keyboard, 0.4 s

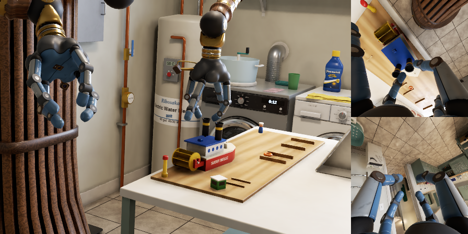R -201 219 1010, 34 67 -66, 65 -68 -35, 56, tips 0 -38 179, 38 0 179, 0 38 179, -38 0 179. L 118 338 1597, 0 100 0, -90 0 44, 34, tips 0 27 178, 146 0 158, 0 -27 179, -140 0 163. Base. Camera 498, 1 22 98, 100 -6 0

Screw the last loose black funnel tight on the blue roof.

R> x1 L> f1 q41
